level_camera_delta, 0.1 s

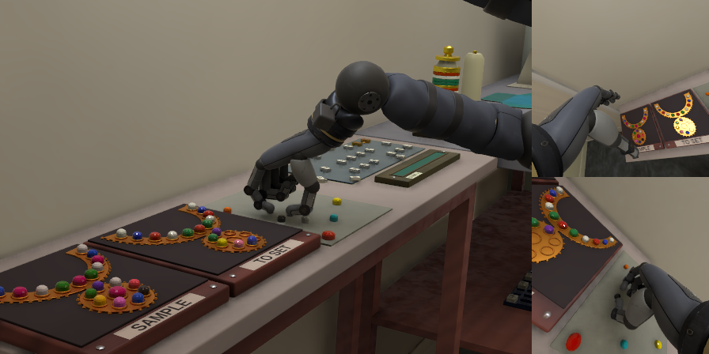R 34 353 1137, 0 100 0, -92 0 39, 8, tips 17 30 106, 18 63 107, 6 43 74, -10 40 66, -22 39 60. L -75 -6 886, 0 100 0, 95 0 -31, 96, tips 15 12 123, 21 -106 124, 4 -106 125, -13 -107 122, -28 -104 102. Camera 360, 1 25 97, 100 -4 0

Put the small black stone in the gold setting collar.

R500507500500500500494t500504500i500496500m500500500r500501499l500500500 L500500500
